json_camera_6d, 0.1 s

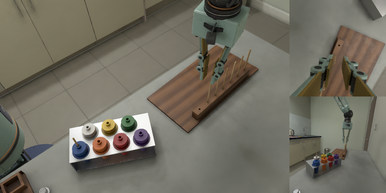R 209 -72 822, 7 62 78, -82 -41 39, 24. Base. Camera 1633, -9 -61 -79
{"arm": {"position": [0.209, -0.072, 0.822], "rotation": [-0.561, 0.672, -0.483, -0.825, -0.408, 0.392], "gripper": 0.024}, "base": [0.000, 0.000, 0.000]}

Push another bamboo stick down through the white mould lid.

{"arm": {"position": [0.223, -0.070, 0.834], "rotation": [-0.560, 0.683, -0.468, -0.823, -0.398, 0.405], "gripper": 0.024}, "base": [0.000, 0.000, 0.000]}
